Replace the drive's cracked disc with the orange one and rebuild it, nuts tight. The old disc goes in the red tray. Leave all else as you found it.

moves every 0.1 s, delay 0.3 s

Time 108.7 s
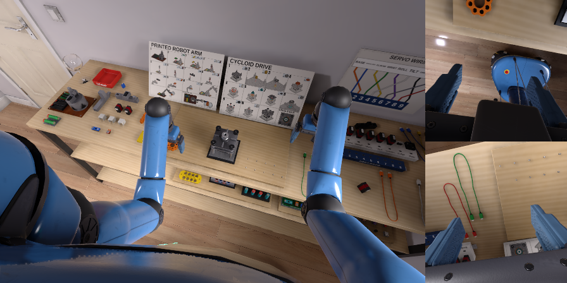C557 R589666358500600500404500529094e570633284 L457682363500600500596500472094e453649287 E516557

hold
B501503500
B503512500
B506524500
B509535500
B512544500
B514552500
B516558500
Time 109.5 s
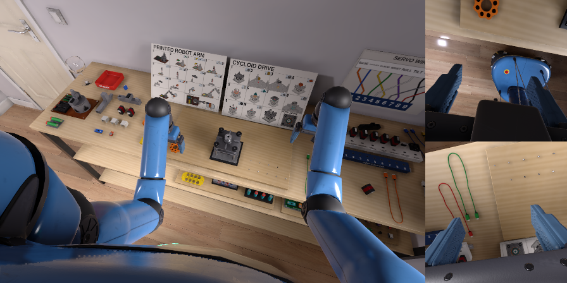C556 R588666358499600501404499529094e569633285 L456681363499600500596501472094e453649287 E516557

B516560500
B516560500
L501499499 B516558500
B515554500
B513549501
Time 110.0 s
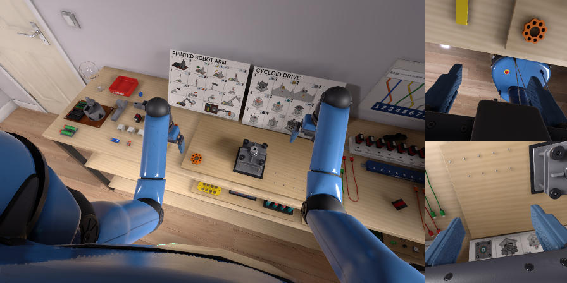C557 R589666357500600500404500529094e573633282 L458682362500600500596500472094e457649285 E516557

B510541501
B508531500
B505518500
B502507500
hold
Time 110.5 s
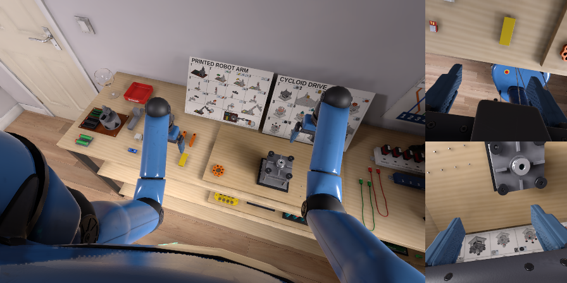C557 R589666357500600500404500529094e573633282 L458683362500600499596499472094e456648285 E516557

hold
hold
hold
hold
hold
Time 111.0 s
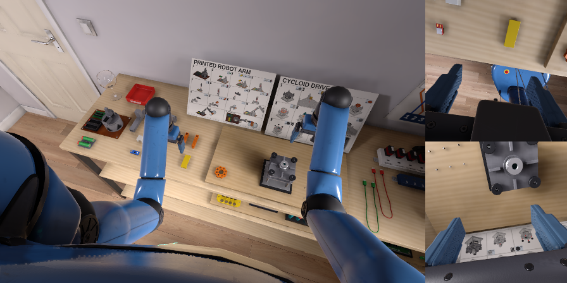C557 R588666358500600500404500529094e568633285 L457682363500600500596500472094e452649288 E516557

hold
hold
hold
E498500
E481500
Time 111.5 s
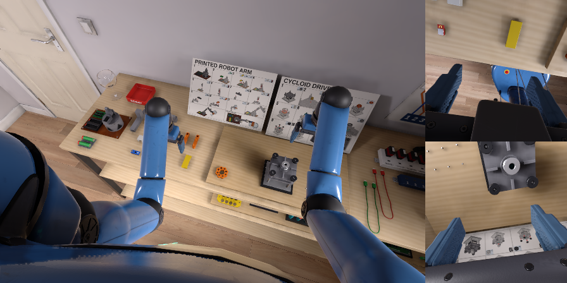C557 R589666358500600500404500529094e570633284 L458682362500600500596500472094e454649287 E516557

E451500
E420500
E401500
E402500
E425500
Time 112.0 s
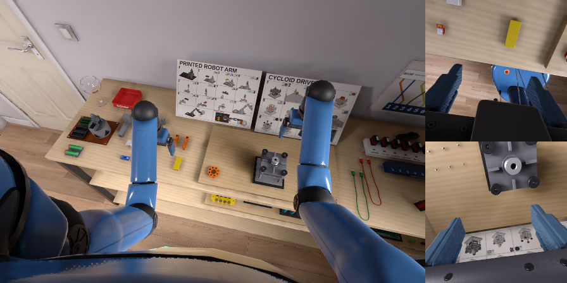C557 R574666367500600500401500517094e563633292 L442682357500600500599500483094e448649281 E510557

hold
hold
hold
hold
hold
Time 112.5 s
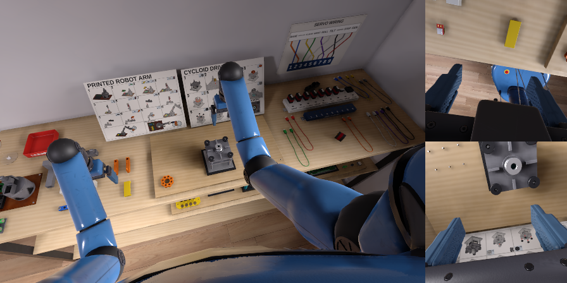C557 R513666386500600500403500476094e534633312 L397682323500600500597500525094e433649256 E486557

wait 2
R501506495500522500460 L484503487500493500500
R501513489500545500460 L468506473500486500500
R501514484500552500460 L464506466501484500500
R501512482500552500500 L466504464500484501500
R502511481500552500500 L468502463500484501500
